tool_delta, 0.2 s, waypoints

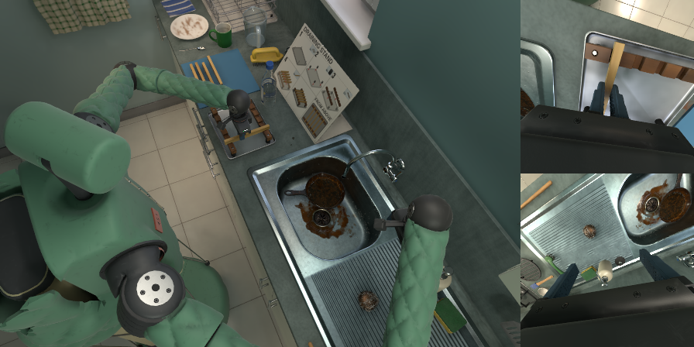R 368 921 299, 0 100 0, -16 0 99, 110. L -75 1200 852, 0 100 0, -41 0 91, 11. Base. Camera 2140, 0 87 49, 100 0 0

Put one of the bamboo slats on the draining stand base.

R500500500500500500500 L500500506500500500490 B500500500
